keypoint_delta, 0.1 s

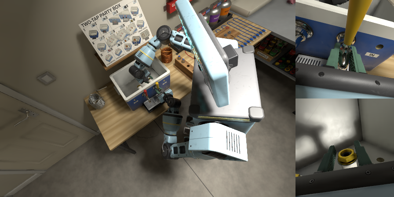R -136 933 668, 36 90 24, 75 -44 49, 42. L -66 916 557, -52 36 77, 83 0 56, 23. Base. Camera 1079, -14 87 46, 99 16 0

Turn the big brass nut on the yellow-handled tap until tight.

R525491518439503461448537467 L500500501481500487518500512 B500500500
